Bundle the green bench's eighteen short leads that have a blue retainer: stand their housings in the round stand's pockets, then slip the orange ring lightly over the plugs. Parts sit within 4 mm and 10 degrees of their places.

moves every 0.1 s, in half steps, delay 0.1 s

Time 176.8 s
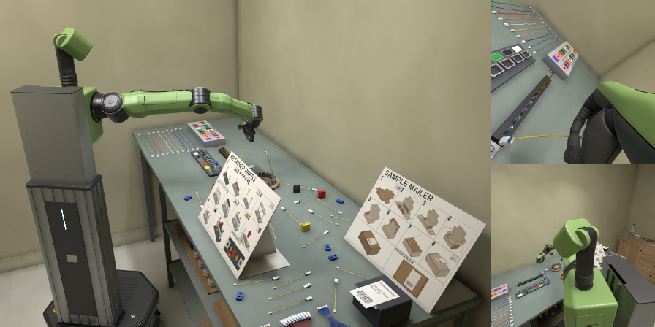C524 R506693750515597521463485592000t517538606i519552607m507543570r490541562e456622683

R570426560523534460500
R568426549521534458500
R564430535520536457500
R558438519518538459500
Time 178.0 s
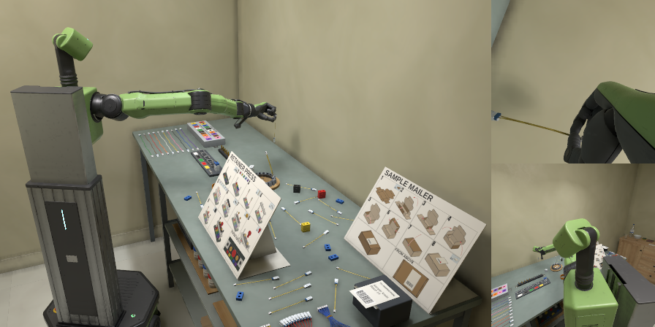C524 R539668752590540485525478594000t517539606i519552607m507543570r490541562e456624677

R446566409476544492500
R434556411482546494500
R421536418492548497500
R418518429502548497500
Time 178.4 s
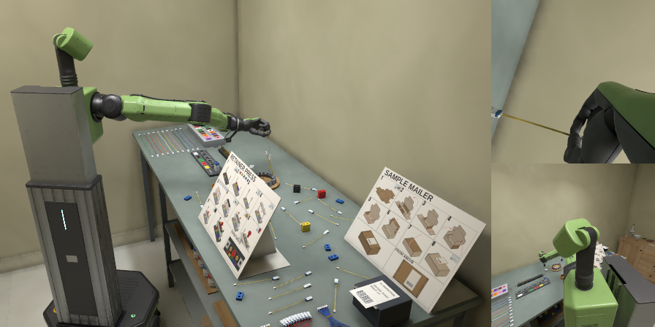C524 R528681732582528451553491584000t517539606i519552607m507543570r490541562e455635672

R431500448511540496500
R450488467514532495500
R472488484511518496500
hold
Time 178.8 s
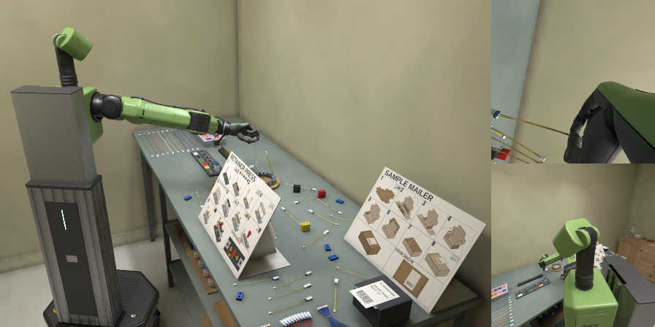C524 R513682721566530431574485565000t517539606i519552607m507543570r490541562e454642670

R500498497500502500500
hold
hold
R510500497500498497500
